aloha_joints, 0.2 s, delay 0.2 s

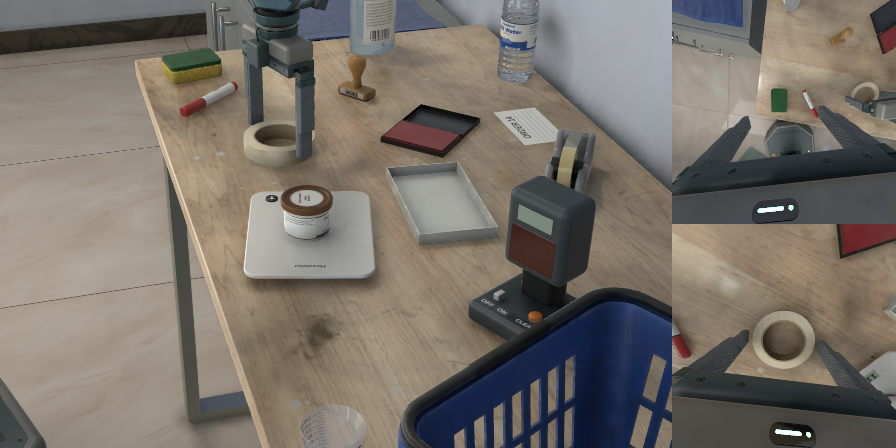R joints -61 143 33 91 117 -55 34, 647 -355 30, 0 0 -100, 0 -100 0, 128. L joints 114 -1 -101 50 115 -97 50, 706 -37 288, 0 0 -100, 0 -100 0, 128. Torso joints 655. Camera -184 -1673 796, 50 70 -51, 82 -58 0
[1.982, -0.016, -1.757, 0.871, 2.005, -1.692, 0.875, 1.00, -1.065, 2.492, 0.578, 1.595, 2.040, -0.952, 0.589, 1.00, 0.655]

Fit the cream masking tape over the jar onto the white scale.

[1.982, -0.016, -1.757, 0.872, 2.005, -1.692, 0.876, 1.00, -1.088, 2.496, 0.574, 1.593, 2.028, -0.928, 0.597, 1.00, 0.655]
